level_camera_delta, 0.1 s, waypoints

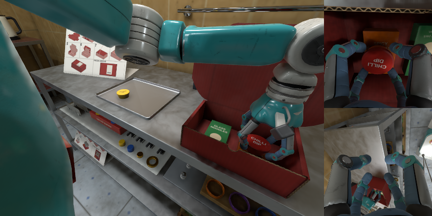R 419 135 -119, 18 86 48, -98 18 5, 36, tips 0 -24 123, 24 0 123, 0 25 123, -24 0 123. L 227 250 219, 1 100 0, -98 1 -21, 56, tips 0 34 123, 35 0 123, 0 -35 123, -34 0 123. Base. Head 49 34. Camera 1056, 0 57 82, 100 0 0

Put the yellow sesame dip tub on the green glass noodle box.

R500500501500500500501t500500500i499500500m500500500r500500500 L500500500500500500504t500502500i502500500m500498500r498500500 B500500500 E499500
